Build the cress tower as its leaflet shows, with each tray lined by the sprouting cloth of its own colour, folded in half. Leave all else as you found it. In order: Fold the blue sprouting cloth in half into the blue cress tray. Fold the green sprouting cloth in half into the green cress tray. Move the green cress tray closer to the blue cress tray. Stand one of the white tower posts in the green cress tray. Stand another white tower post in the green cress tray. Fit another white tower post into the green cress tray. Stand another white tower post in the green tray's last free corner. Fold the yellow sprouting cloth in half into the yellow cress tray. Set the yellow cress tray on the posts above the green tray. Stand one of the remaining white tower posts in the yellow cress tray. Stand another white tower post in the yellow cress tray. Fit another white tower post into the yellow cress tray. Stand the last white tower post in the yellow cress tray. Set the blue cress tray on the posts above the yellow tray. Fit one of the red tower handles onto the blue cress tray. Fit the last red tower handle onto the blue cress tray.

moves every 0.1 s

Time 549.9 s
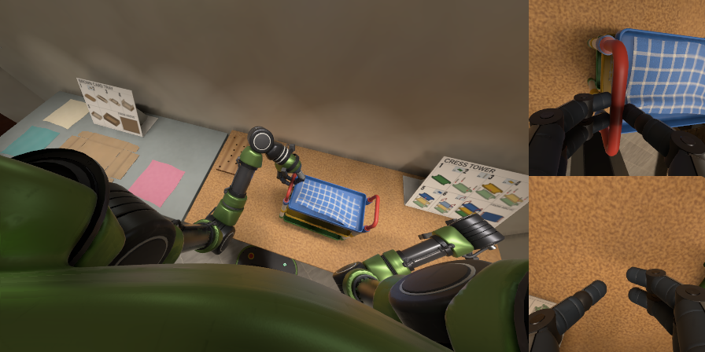C562 R658680272500600500401501486020t500481645i512518647m488518647e566656238 L527656324526596490589473464007t500512645i512488646m488488646e458654275

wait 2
L499502499t500494498i500505498m500505498
L499501499t500499500i500500501m500500501
L499500499t500501500i500498500m500498500
Lt500502500i500497500m500497500
L499499499t500504499i500496499m500496499
Lt500509500i500492500m500492500
Lt500512500i500490501m500489500
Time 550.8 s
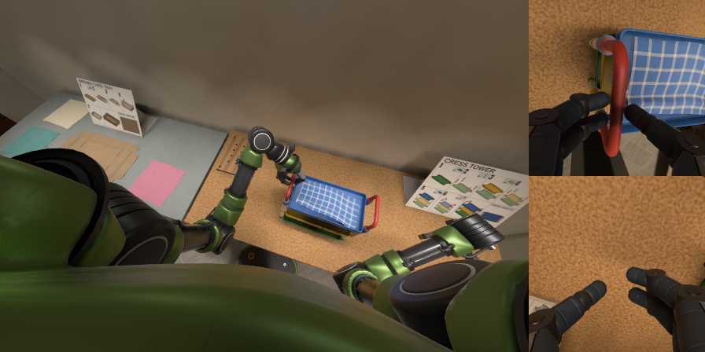C562 R660677276500600500401500483020t500481645i512518647m488518647e569653239 L527653325526596491590473467017t500518645i512483646m488483646e460652274

Lt500509500
hold
Li500497500
hold
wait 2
L498496499
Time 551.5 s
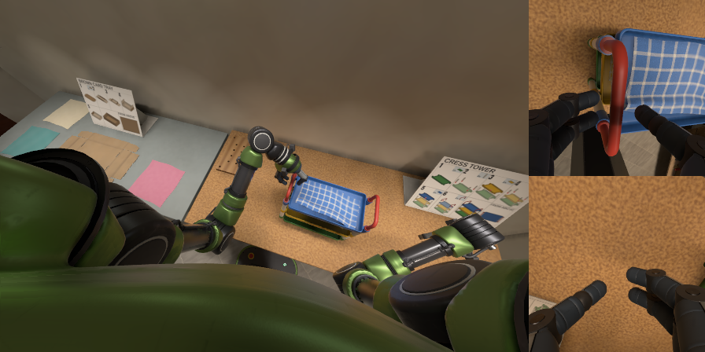C562 R658680272500600500401500486020t500481645i512518647m488518647e566656237 L527656324525596490589473464035t500527645i512474647m488474646e458654275

L498493499
L498488499
L499486499
L498487499
L497490499
